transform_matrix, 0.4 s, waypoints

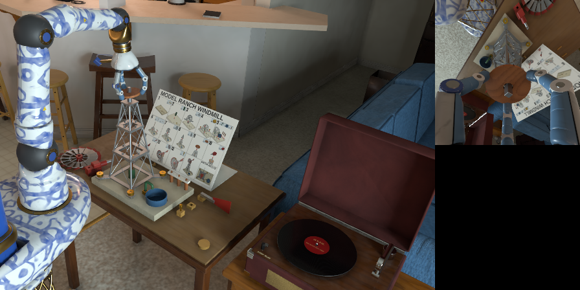R 443 -60 404, 6 -10 -99, 100 -5 7, 70, tips 0 -43 147, 38 22 147, -37 21 147. Base. Camera -702 -831 1009, 81 30 -51, 39 -92 8
matrix: 0.056 0.997 0.061 0.443 0.994 -0.050 -0.101 -0.060 -0.098 0.066 -0.993 0.404; gripper: 0.070; thumb: 0.000 -0.043 0.147; index: 0.038 0.022 0.147; middle: -0.037 0.021 0.147
base: 0.000 0.000 0.000

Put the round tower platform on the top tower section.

matrix: 0.053 0.998 0.034 0.444 0.997 -0.051 -0.050 -0.061 -0.048 0.037 -0.998 0.402; gripper: 0.055; thumb: 0.000 -0.032 0.145; index: 0.022 0.013 0.143; middle: -0.023 0.015 0.144
